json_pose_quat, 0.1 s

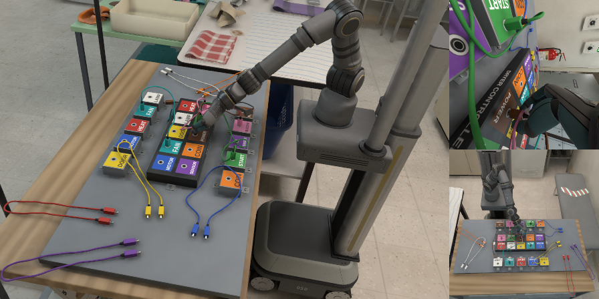R 510 257 79, 61 -20 -76, 31 95 0, 10, tips 13 23 104, 13 55 105, 5 36 62. Base. Camera 345 1189 780, 6 -77 -63, -98 -15 9
{"arm": {"position": [0.510, 0.257, 0.079], "rotation": [0.339, 0.148, 0.928, -0.052], "gripper": 0.010, "thumb": [0.013, 0.023, 0.104], "index": [0.013, 0.055, 0.105], "middle": [0.005, 0.036, 0.062]}, "base": [0.000, 0.000, 0.000]}

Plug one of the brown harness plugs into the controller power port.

{"arm": {"position": [0.511, 0.257, 0.079], "gripper": 0.015, "thumb": [0.013, 0.020, 0.105], "index": [0.013, 0.058, 0.105]}}
